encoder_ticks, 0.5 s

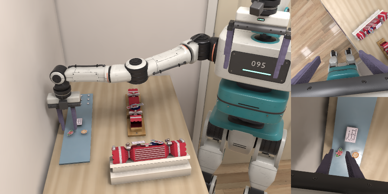R joints 83 31 91 39 -85 -87 78, 423 -694 47, 0 0 -100, -52 85 0, 40. L joints 149 0 -109 60 149 -106 58, 372 -13 459, 0 0 -100, 0 -100 0, 128. Torso joints 380. Base. Camera 1179 25 856, -76 -35 -55, -42 91 0
2995,2404,3088,2490,1086,1060,2936,40,3743,2050,806,2732,3748,838,2713,128,380,0,0,2048

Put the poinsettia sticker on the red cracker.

2974,2410,3132,2473,1070,1095,2942,40,3743,2050,806,2733,3748,838,2713,128,380,0,0,2048
